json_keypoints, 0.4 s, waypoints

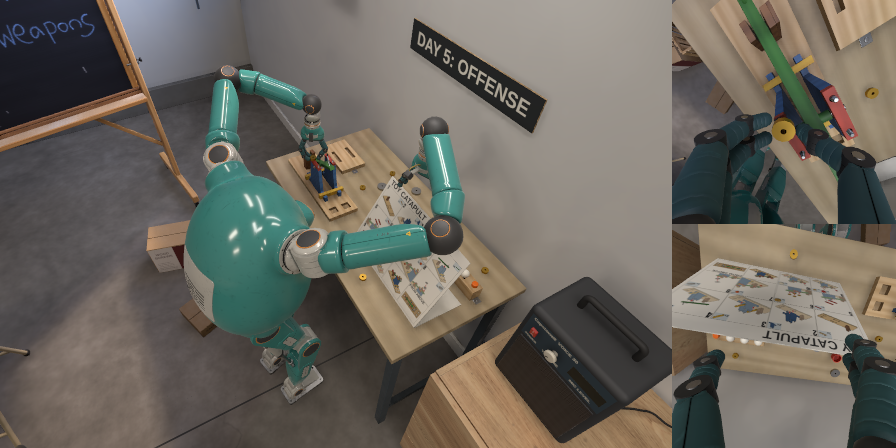R 453 -239 339, 0 0 -100, 0 100 0, 126, tips 0 -75 146, 12 74 147, -12 74 147. L 427 280 180, -2 1 -100, 69 -72 -2, 25, tips 0 22 145, 12 -21 146, -12 -20 146. Base. Camera -309 -760 1204, 42 51 -75, 77 -64 -1
{"right": {"points": [453.4, -239.5, 459.1, 453.1, -312.1, 338.8, 453.0, -166.0, 339.3], "thumb": [0.0, -74.9, 145.6], "index": [11.5, 73.7, 146.7], "middle": [-11.5, 73.7, 146.7]}, "left": {"points": [429.3, 278.2, 299.8, 442.9, 263.6, 179.3, 411.7, 296.2, 180.3], "thumb": [0.0, 21.5, 145.1], "index": [11.5, -21.0, 146.4], "middle": [-11.5, -20.3, 146.1]}, "base": [0.0, 0.0, 0.000]}

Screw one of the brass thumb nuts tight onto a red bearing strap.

{"right": {"points": [453.3, -239.1, 458.0, 453.1, -312.1, 337.9, 453.2, -166.0, 338.0], "index": [11.5, 73.6, 146.8], "middle": [-11.5, 73.6, 146.8]}, "left": {"points": [431.6, 283.0, 300.2, 450.6, 284.8, 179.6, 406.2, 278.1, 180.9], "thumb": [0.0, 21.5, 145.0], "index": [11.5, -21.1, 146.3], "middle": [-11.5, -20.9, 146.1]}, "base": [-0.1, 0.0, 0.000]}
